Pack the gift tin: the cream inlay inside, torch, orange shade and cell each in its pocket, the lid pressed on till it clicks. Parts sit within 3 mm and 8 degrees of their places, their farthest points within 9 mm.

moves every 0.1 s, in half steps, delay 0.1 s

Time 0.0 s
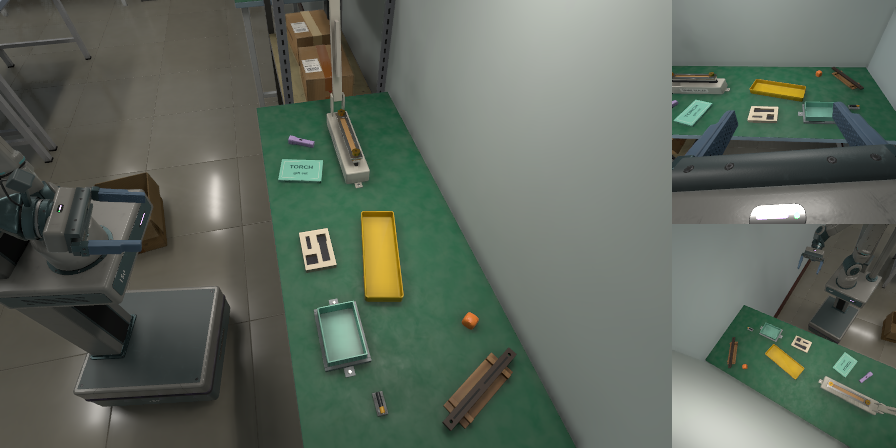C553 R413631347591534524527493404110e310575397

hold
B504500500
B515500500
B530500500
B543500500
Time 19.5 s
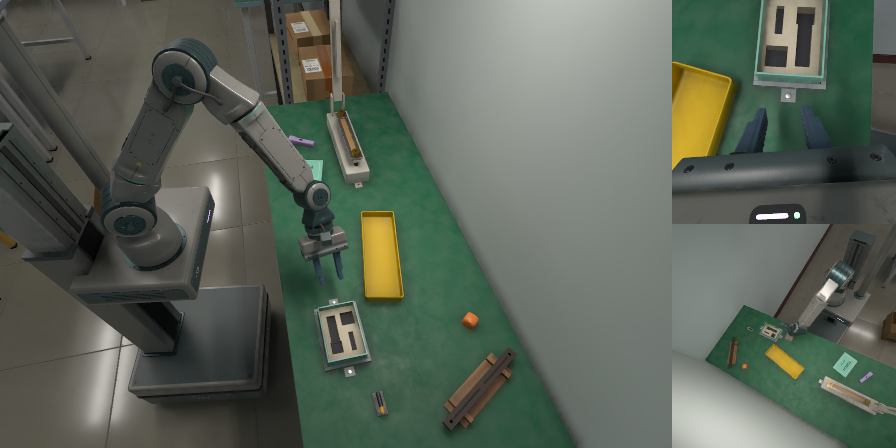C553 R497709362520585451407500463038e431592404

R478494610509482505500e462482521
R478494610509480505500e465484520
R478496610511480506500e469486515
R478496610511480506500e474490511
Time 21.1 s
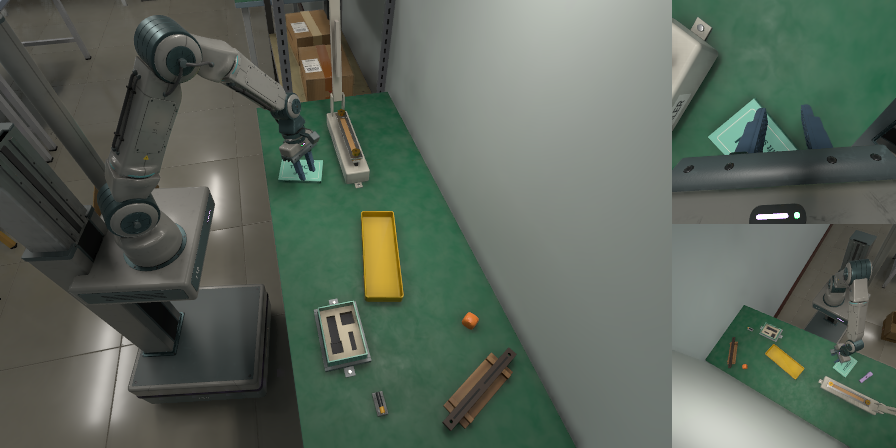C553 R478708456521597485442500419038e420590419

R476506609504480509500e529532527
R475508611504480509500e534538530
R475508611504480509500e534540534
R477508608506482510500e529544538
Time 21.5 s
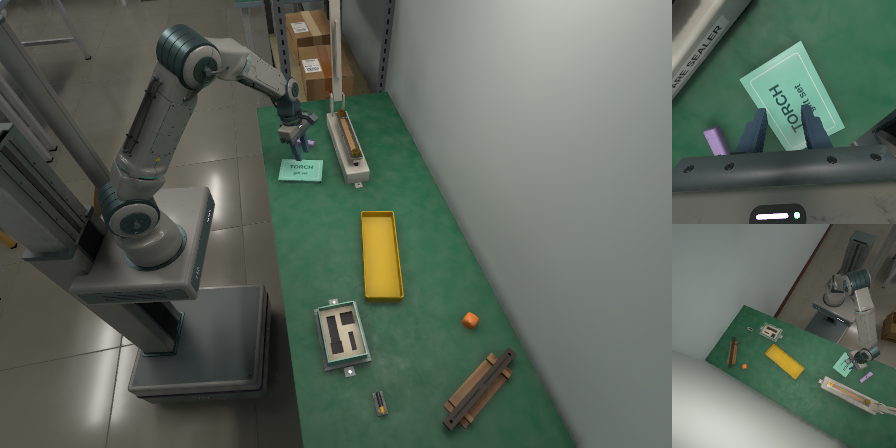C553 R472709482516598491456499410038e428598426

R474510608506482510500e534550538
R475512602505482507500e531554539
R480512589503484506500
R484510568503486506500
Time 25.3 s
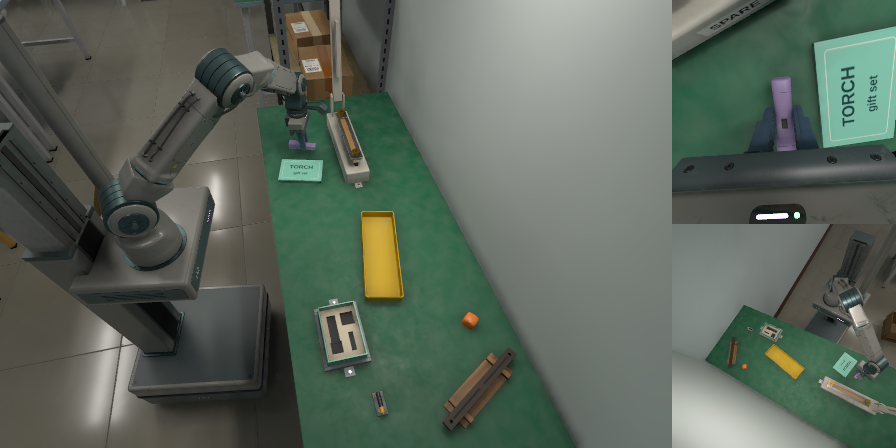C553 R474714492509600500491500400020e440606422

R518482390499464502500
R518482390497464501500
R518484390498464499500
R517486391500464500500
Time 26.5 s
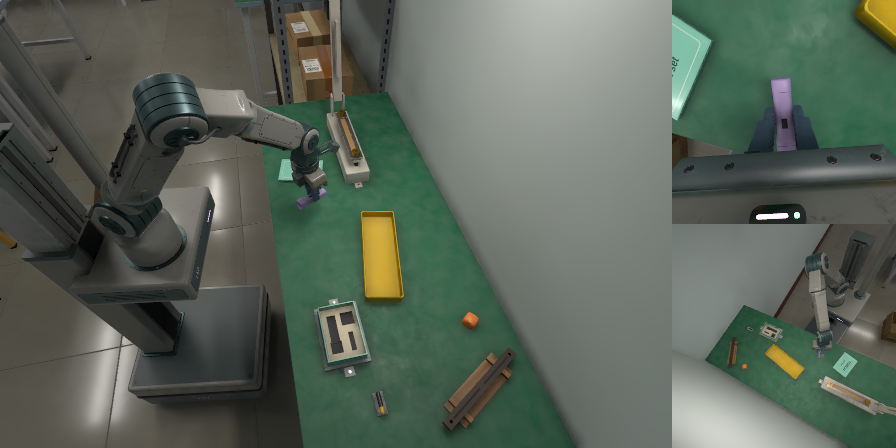C553 R484706425508599506562500421020e432592372

R518496390500464500500
R516498389500464500500
R518498390500464500500e477518424
R518498390500464500500e478522427
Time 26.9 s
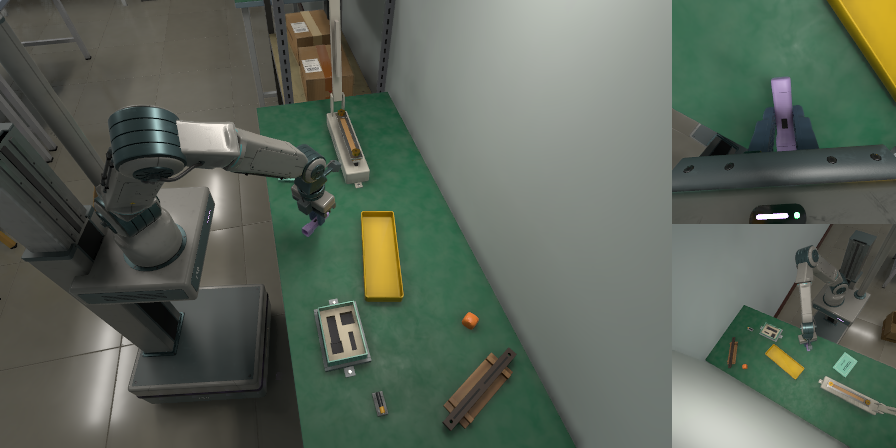C553 R488705402506599508580500440020e427595354

R518500390500464500500e478528427
R518502390500464500500e479532428
R518502390500464500500
R518504390500464500500
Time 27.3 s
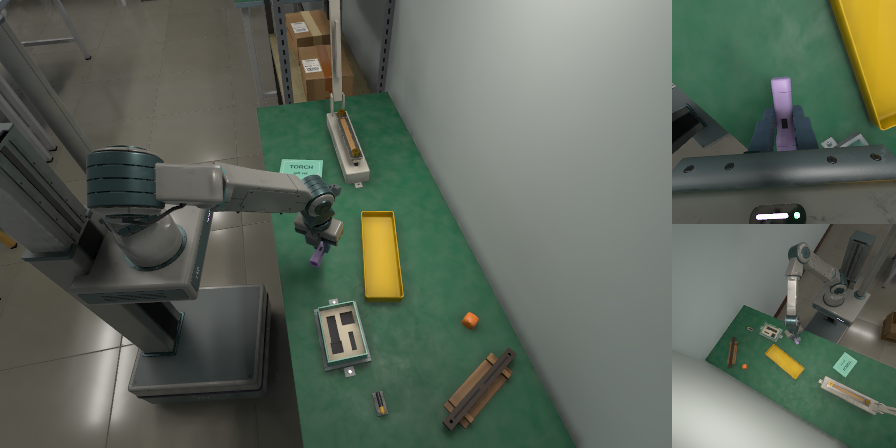C553 R492705375504599510594500466020e421602335

R516506389500464500500
R518506390500464500500
R518508390500464500500
R517510391500464500500
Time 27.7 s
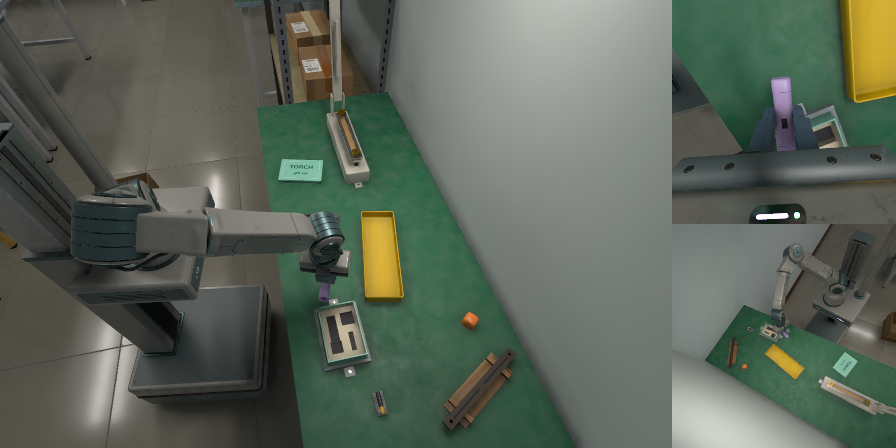C553 R495706352501599511600500491020e418612322

R517510396500466500500
R514510406500468500500
R512508427500474500500
R508506450500484500500
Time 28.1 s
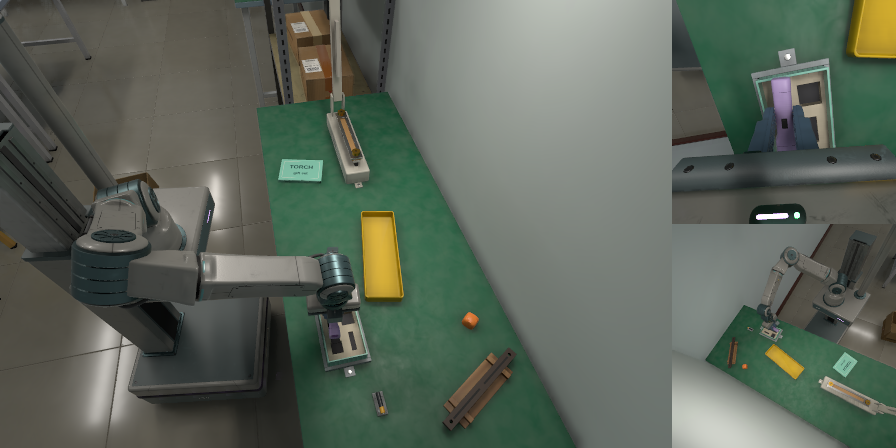C553 R498708331498599512599500515020e417622314

R505502473498492499500
R501500489
R499500497
R500500500
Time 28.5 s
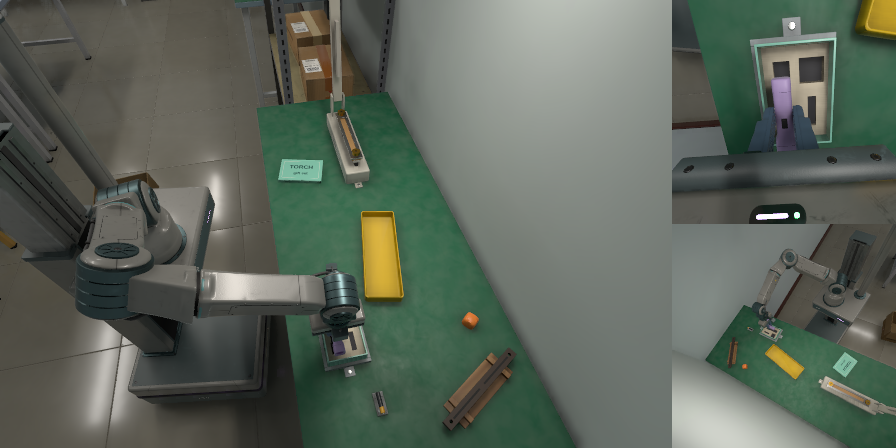C553 R499709325498599511598500521020e417623313

hold
hold
R499506511502500501500
R497514519504500502500
R496526520505500503500
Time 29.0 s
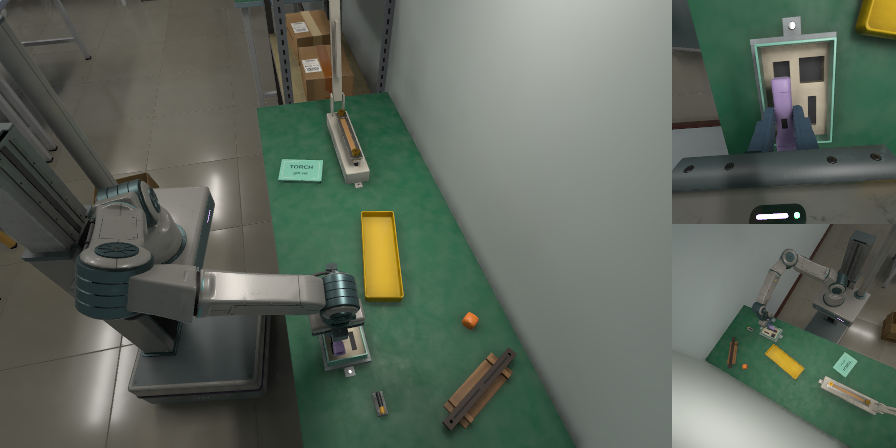C553 R499709326498599512598500521020e417623313

R496530516
R497526510
R498516504
R500508500
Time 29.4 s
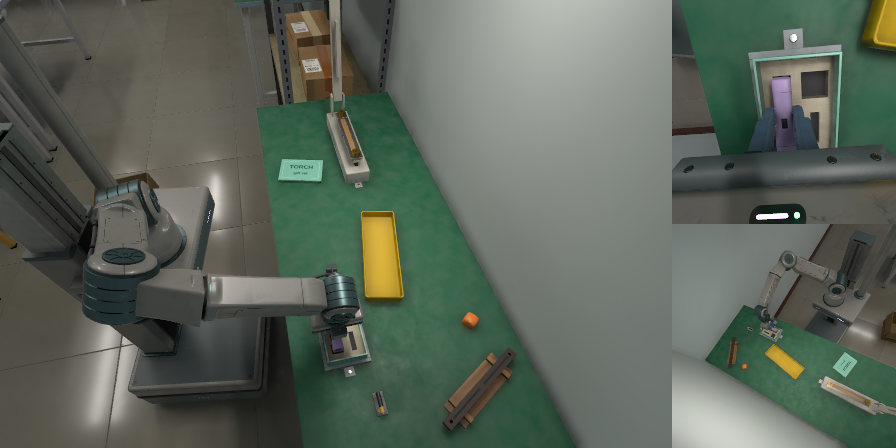C553 R498715330497599514598500521020e419626313

R501506498
R501506498
R500506500498500499500
R500508500
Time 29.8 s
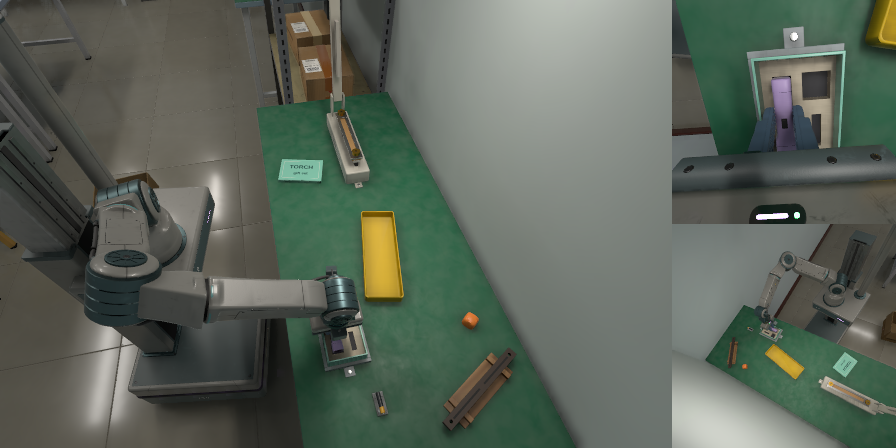C553 R498716329497599514598500521020e419627312

R500510500497500501500
R500510500
R499508502498500499500
hold
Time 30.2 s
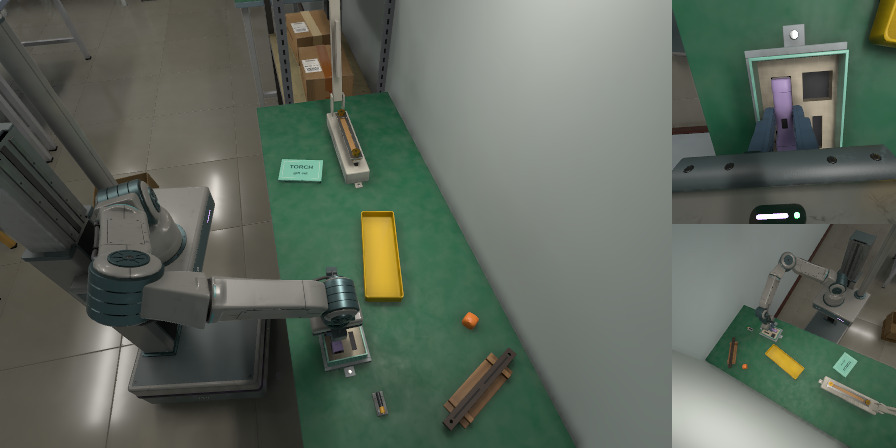C553 R499718329497599512598501521020e420627313

hold
hold
R500500500500500500510
R500500500500500500506
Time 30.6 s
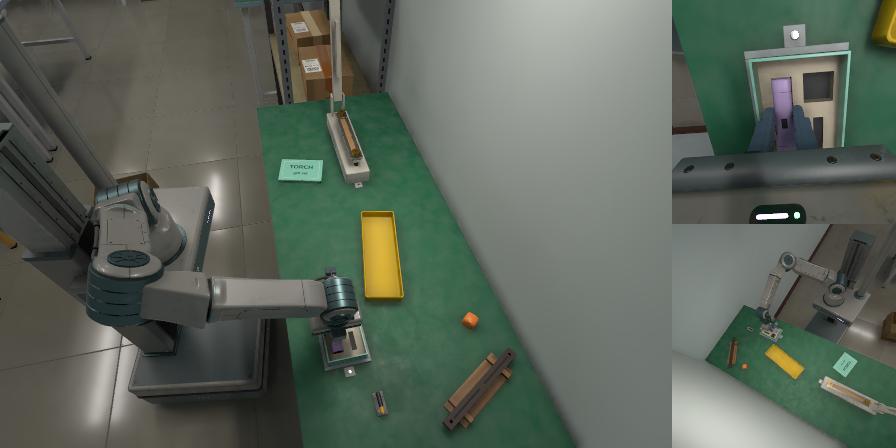C553 R498719329497599512598500521020e420627313

hold
hold
R500496500
R500490500
R504482502502504501500
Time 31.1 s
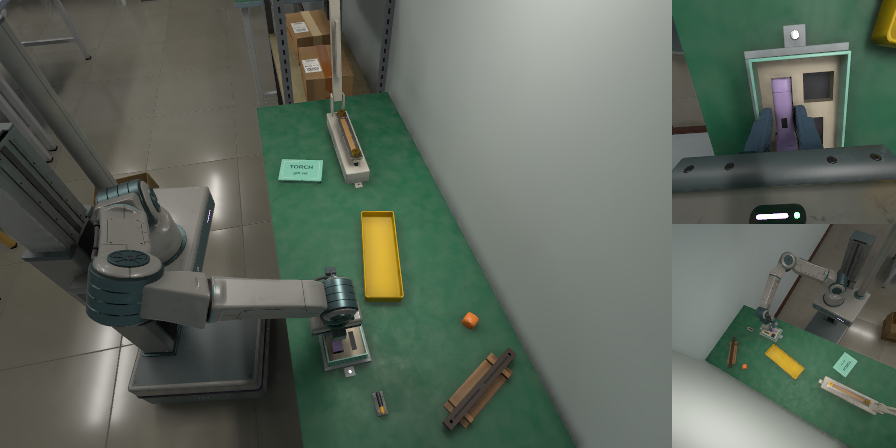C553 R498719329497599512598500521026e420627313

R508474502502508501500
R516470504504514500524
R524472506506520501500
R534478509509528500500
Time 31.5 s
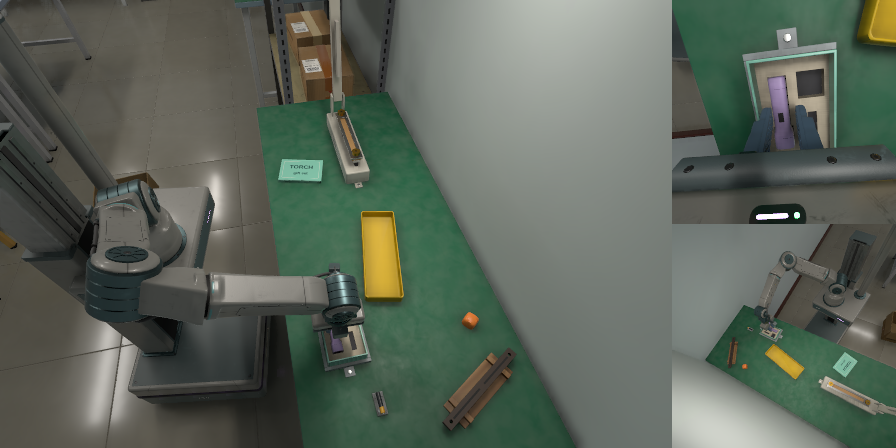C553 R501713330498599515599500513048e420625314

R540486510509532500500
R543490509510536498500
R544492510510538498500
R544492510510538498500
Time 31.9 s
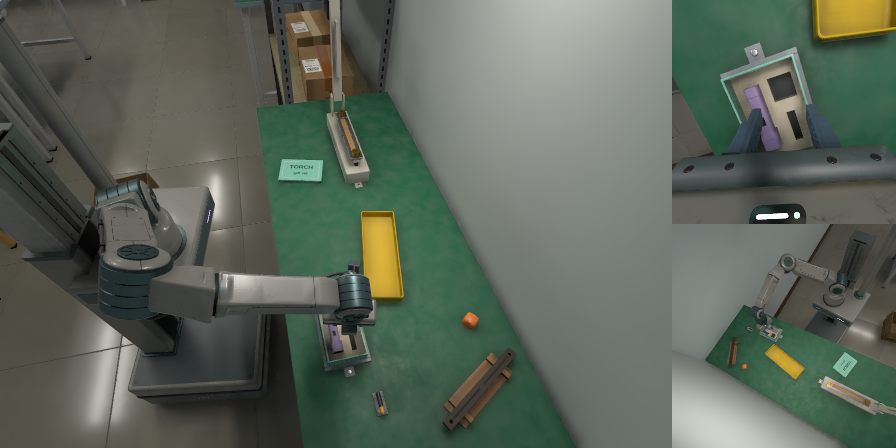C553 R508710332501598521600500492050e424627315

R544492510511536497500
R544494510511536497500
R544494510511536497500
R545494508510536494500
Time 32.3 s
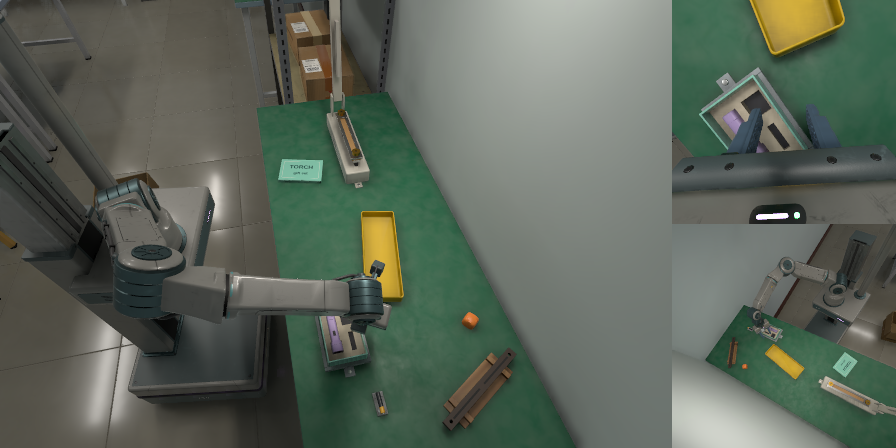C553 R517709333509596527594500466050e428629316

R546494507510538494500
R545496508508538493500
R547498509508536493500
R545498508508536493500e508510502
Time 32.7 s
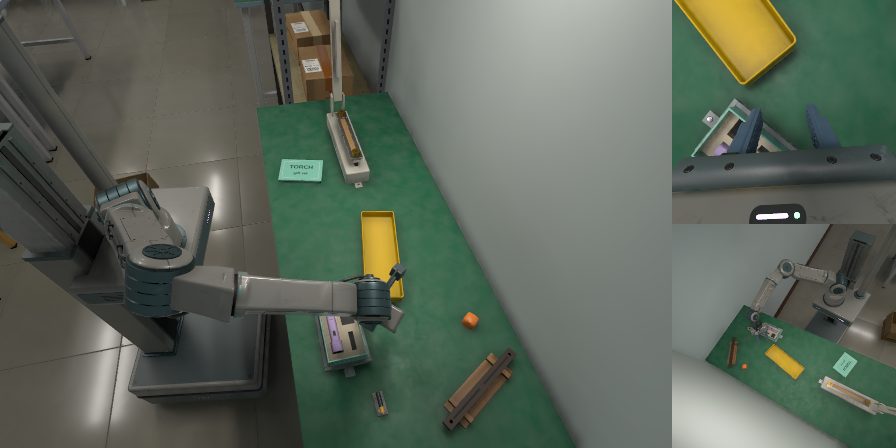C553 R528707335522593529579500439050e431630318

R546498504507538490500e509510500
R547498505507538490500
R546496507506536489500
R546496507505536491500
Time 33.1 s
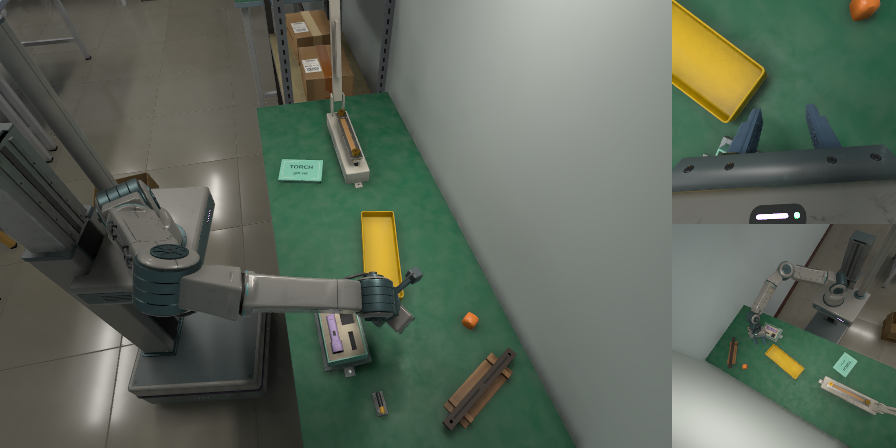C553 R537707336534590528563500422050e433632319

R546498504505536491500
R546498504506538489500
R546498504504538488500
R546498504502536488500
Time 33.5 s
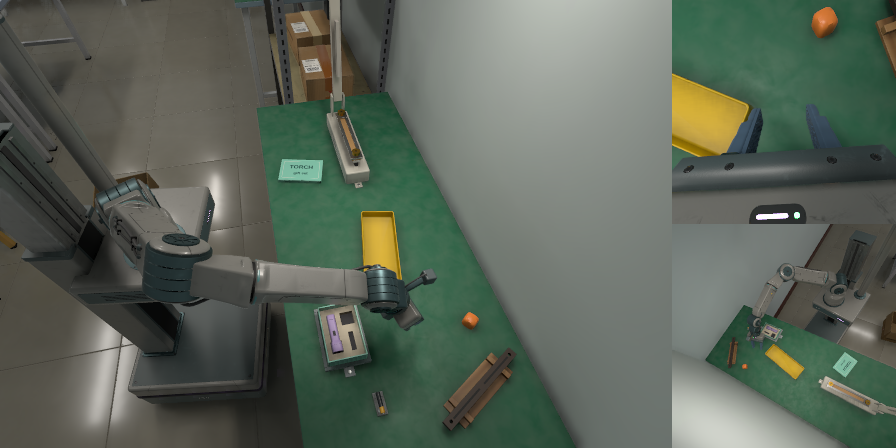C553 R547707337546586520540501408050e436630323

R546500504502536488500
R545502501501538489500
R545500501501538489500
R546500504499538488500
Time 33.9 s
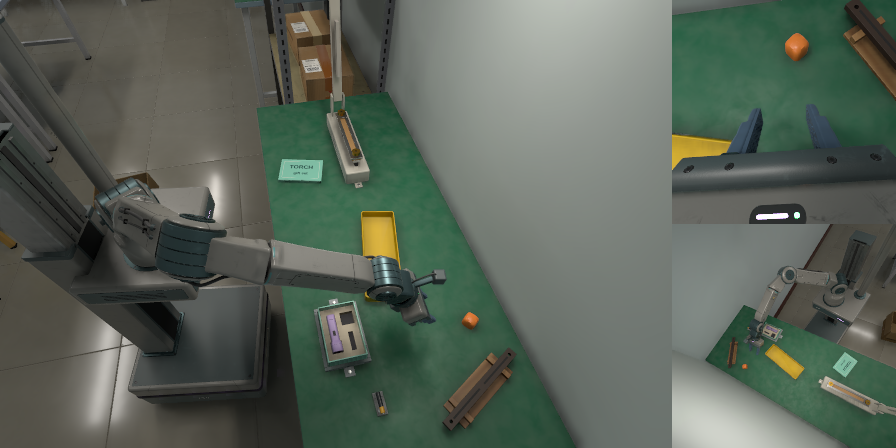C553 R557707338558581506510500401050e444625335

R543502500499538488500
R543502500499538488500
R543502500498538490500
R543502500497536489500
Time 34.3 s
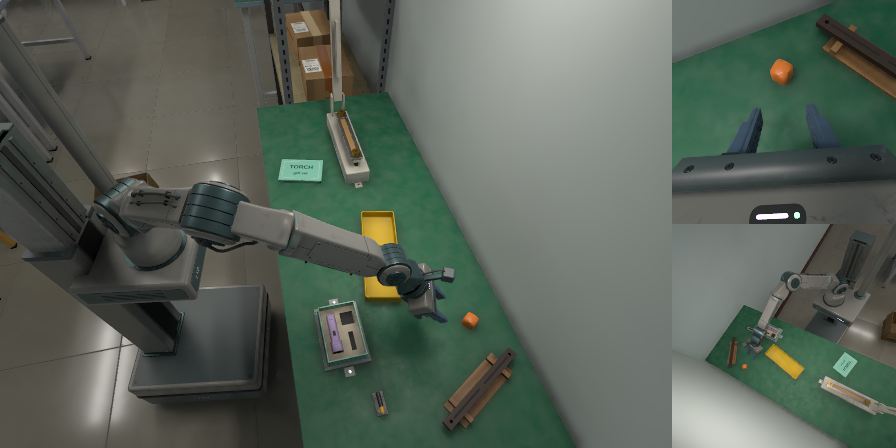C553 R565708338563577492487500401050e450623347

R542504502495538488500
R541506499495538488500e546528606
R540506501494538490500
R538506500494536490500
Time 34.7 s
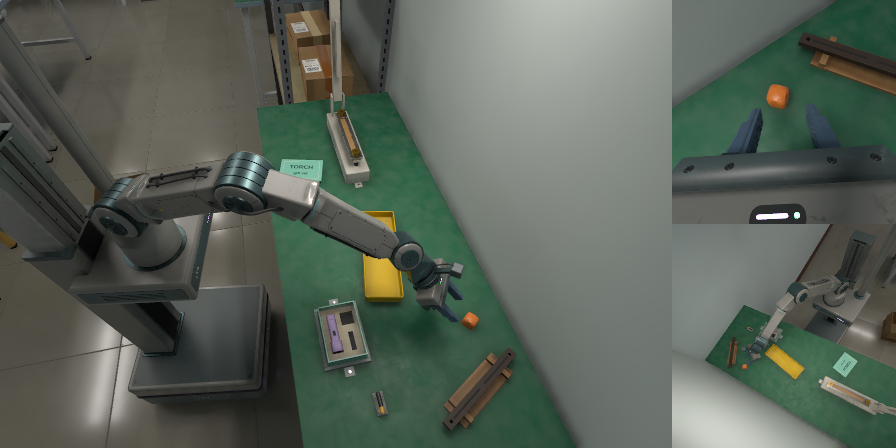C553 R576709338564571471458500409050e462628371

R534508500495534493500
R528508499494528494500
R521506500496522495500
R512504502497514496500
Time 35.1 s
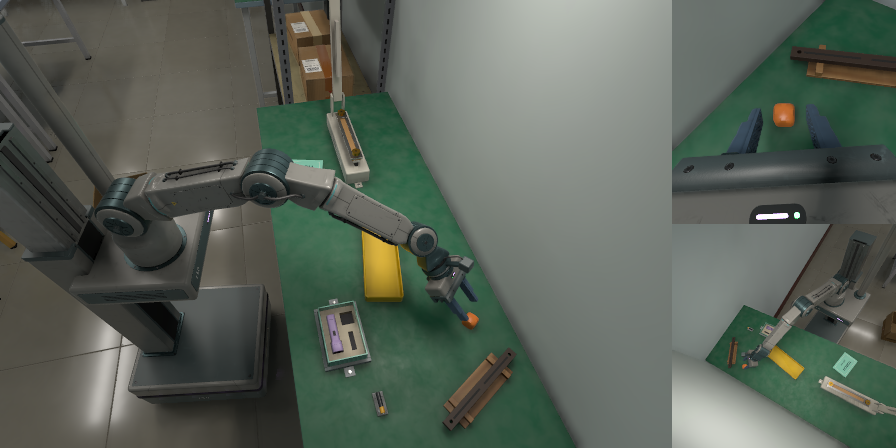C553 R582710338559566454439500421050e467639381

hold
hold
hold
R500500500
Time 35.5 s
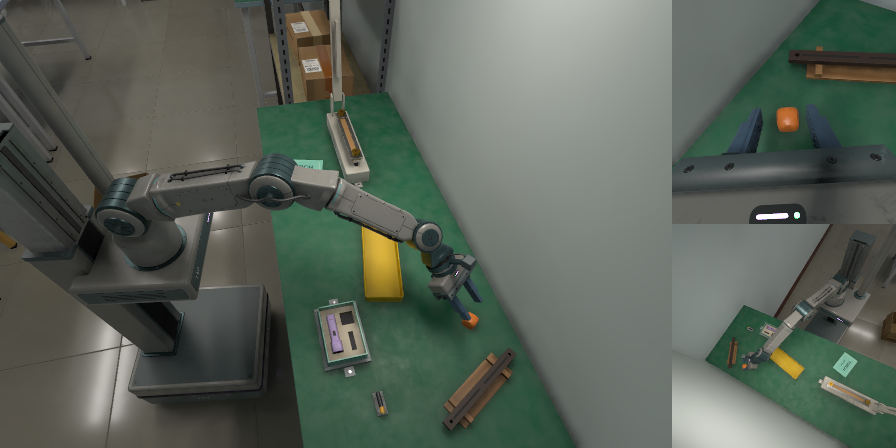C553 R583710338558565451436500423050e468641382

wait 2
R505506496
R508512489
R510522485
R510530485500502500500
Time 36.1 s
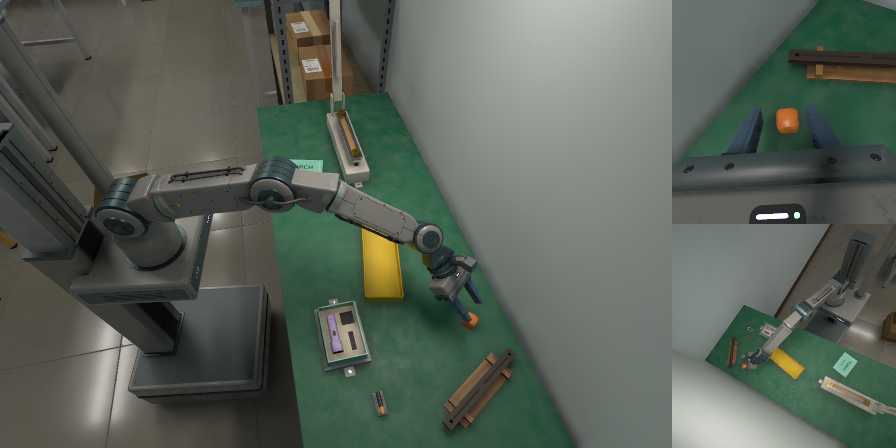C553 R585712337558566451436500423050e469645380

R507532490
R505530496
R502520501
R500514500
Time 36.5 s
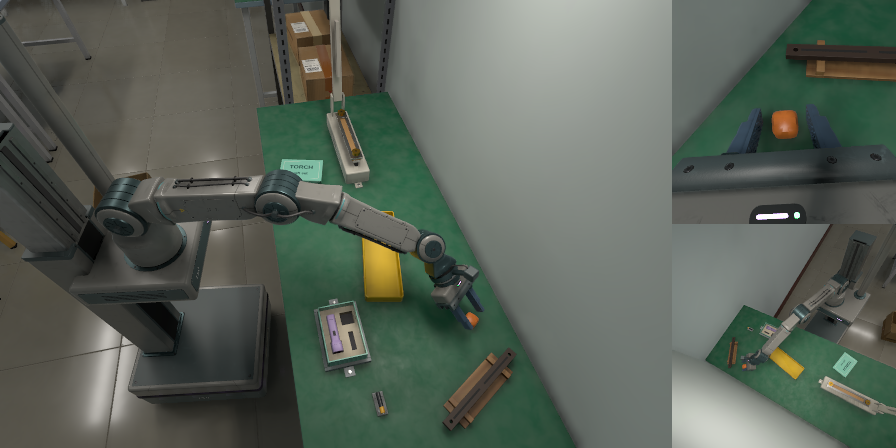C553 R586718335557566451435500424050e470652379

hold
hold
R499500502500500500478
hold
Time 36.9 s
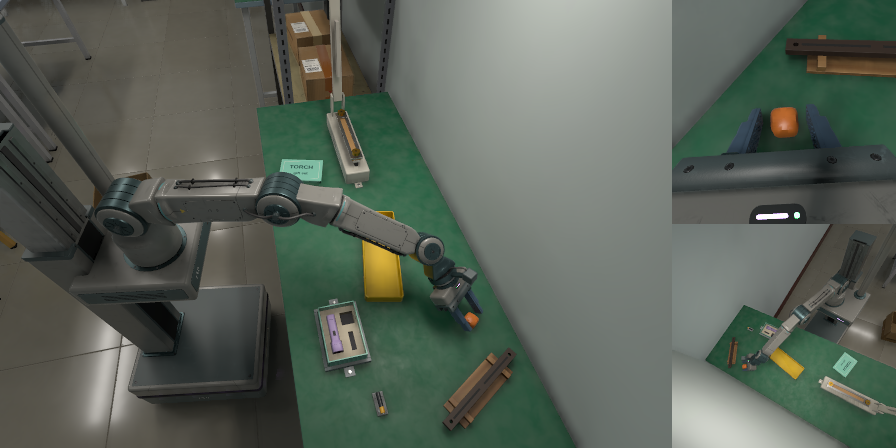C553 R586719335557566451435500424050e470652379

hold
hold
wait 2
R498494499
R494486499500498500500
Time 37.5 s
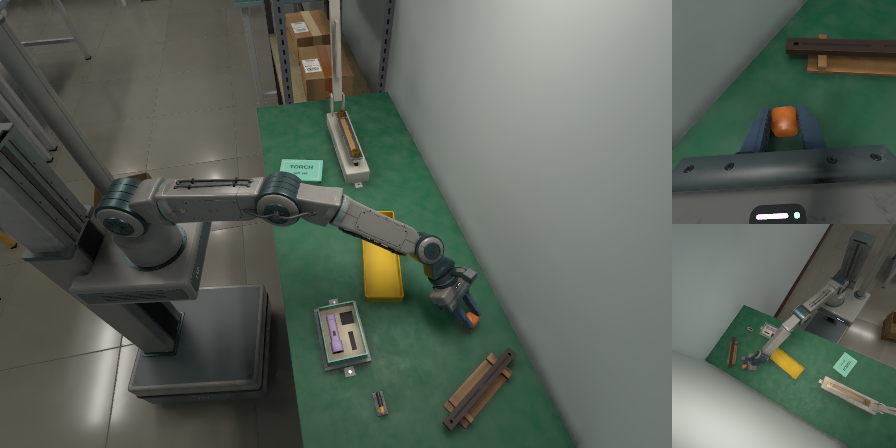C553 R586719335557566451435500424031e470652379

R480474499500492500500
R462464500500488500500
R439458499500482500500
R421458499500476500500
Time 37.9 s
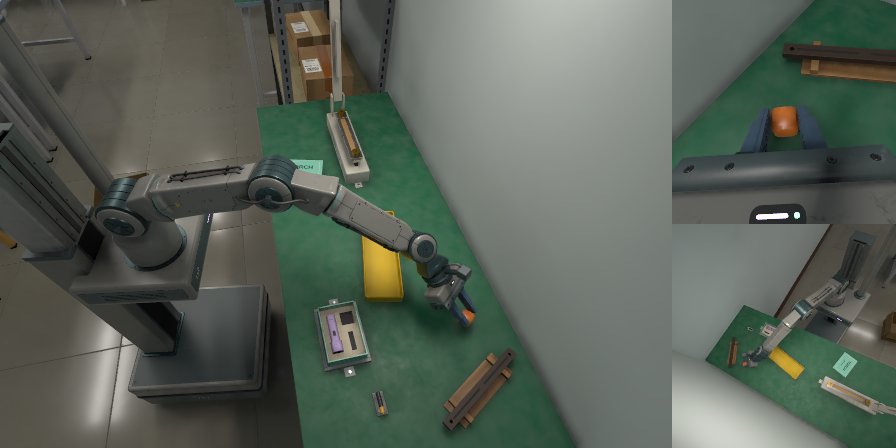C553 R580714335561565455440500420031e468641380

R406464498500470500500
R398470500501468503500
R394478500501468503500e448416517
R394482500501468503500e450428509
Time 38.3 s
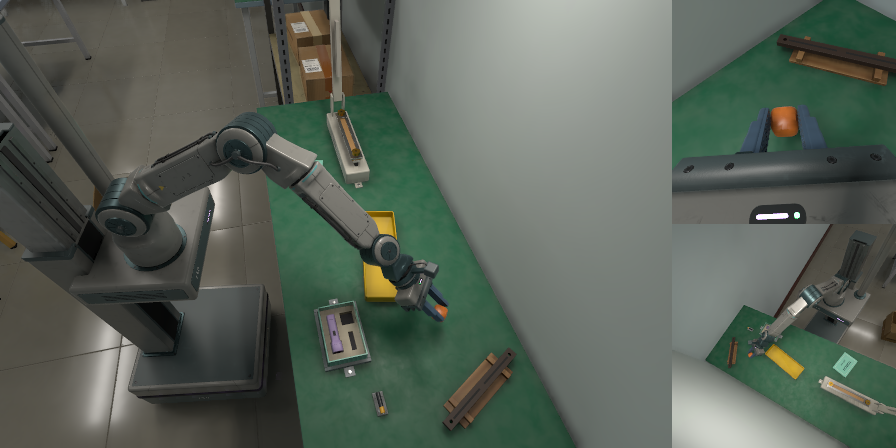C553 R558705336570565471462500408031e455614386

R394488500500468500500e452438497
R393492502500466500500e454446485
R392496499499466502500
R393502502501466503500
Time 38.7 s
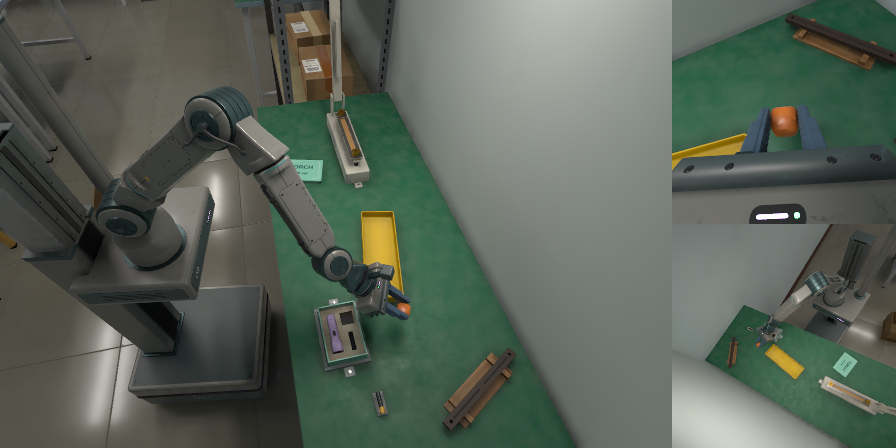C553 R535703336575565488484500401031e445602385

R394508500499466502500
R394512500500466500500
R400514501500468500500
R410516499501472503500
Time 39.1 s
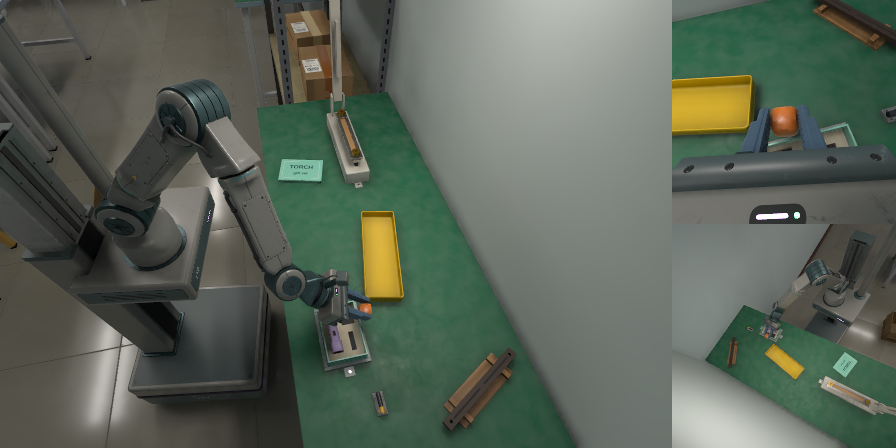C553 R513704337576565506508500400031e438596378

R433516498499478502500
R454514498499484502500
R476510498
R491504500500496500500
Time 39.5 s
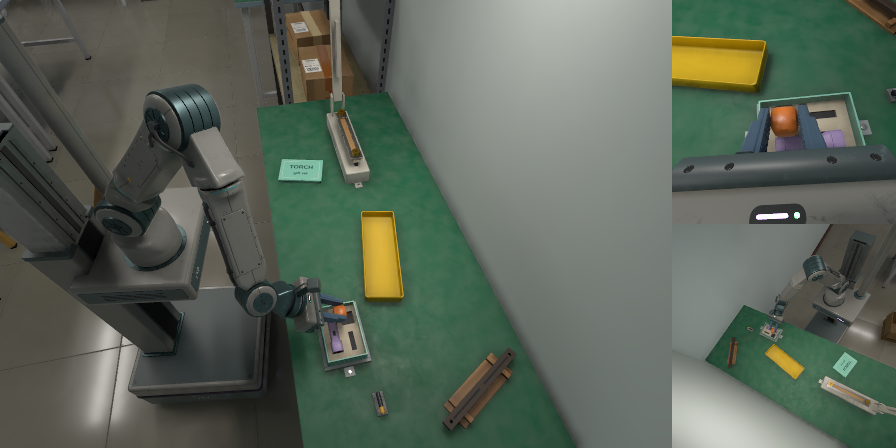C553 R503707337574566514519500402031e436595374

hold
hold
hold
R508506502496500503500
R518512505490500506500
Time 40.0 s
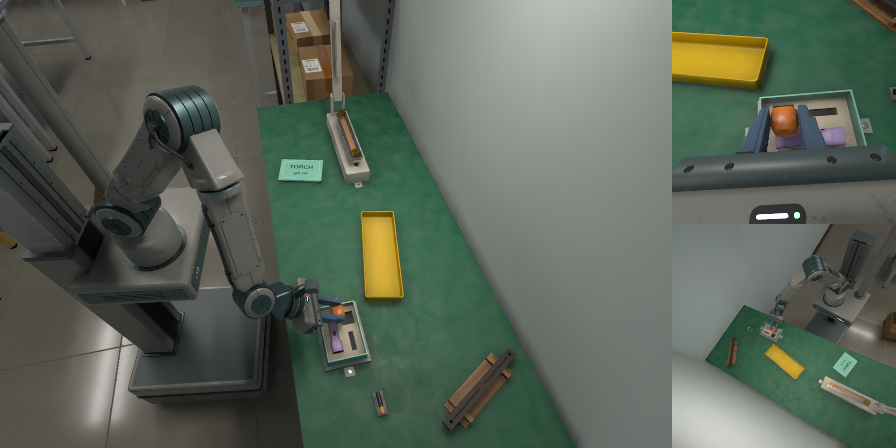C553 R502707337574566515520500402031e437596373

R527520510486500509500
R528526511485500510500
R520526506489500508500
R508522502
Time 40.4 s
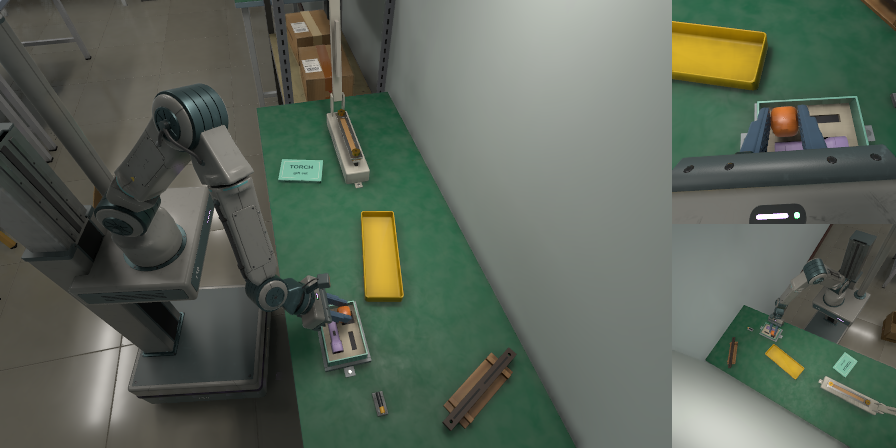C553 R508711339570571509521492403031e440598378

R502514501
R500508500
R502504501503500499500
R501504503504500497500
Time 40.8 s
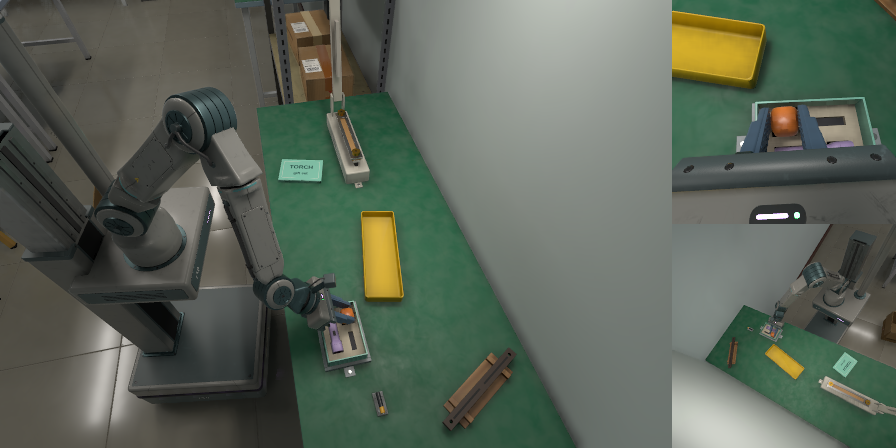C553 R508714339569572508521491403031e442600377

R500504500510500494500
R498506499515500490500e515516481
R499508497514500491500
R500512500507500495500
